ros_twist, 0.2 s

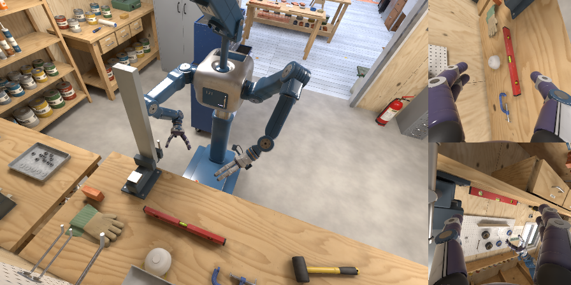R 388 -152 64, 85 46 -25, -52 80 -30, 126, tips 0 -75 146, 12 74 147, -12 74 147. L 638 212 311, 55 -57 -60, -63 18 -75, 109, tips 0 64 145, 12 -62 146, -12 -62 146. Camera 1133 288 1098, -63 -17 -75, -34 94 7

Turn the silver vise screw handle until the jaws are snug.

right_twist: {linear: {x: 0.014, y: 0.000, z: 0.002}, angular: {x: 0.00, y: 0.00, z: 0.00}}
right_gripper: {position: 0.126}
right_thumb: {thumb_x: 0.000, thumb_y: 0.000, thumb_z: 0.000}
right_index: {index_x: 0.000, index_y: 0.000, index_z: 0.000}
right_middle: {middle_x: 0.000, middle_y: 0.000, middle_z: 0.000}
left_twist: {linear: {x: 0.000, y: 0.000, z: 0.000}, angular: {x: 0.00, y: 0.00, z: 0.00}}
left_gripper: {position: 0.109}
left_thumb: {thumb_x: 0.000, thumb_y: 0.000, thumb_z: 0.000}
left_index: {index_x: 0.000, index_y: 0.000, index_z: 0.000}
left_middle: {middle_x: 0.000, middle_y: 0.000, middle_z: 0.000}
